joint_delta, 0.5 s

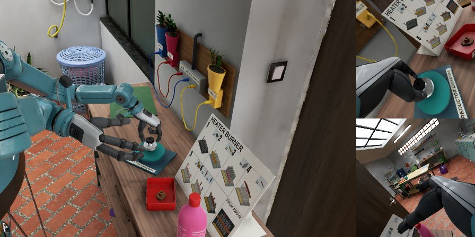R joints 124 20 -115 132 -141 112 30, 507 -108 449, 92 30 -25, 31 -95 -3, 96, tips 15 -12 123, 21 106 124, 4 106 125. L joints 26 39 -18 92 35 -64 13, 542 344 103, 0 0 -100, -100 8 0, 28, tips 15 -17 125, 15 -77 126, 7 -43 73. Torso joints 328. Base. Camera 559 -697 877, 7 84 -54, 100 -6 5

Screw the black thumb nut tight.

L517353514513137276915499t500500500i500500500m500500501 B500500500
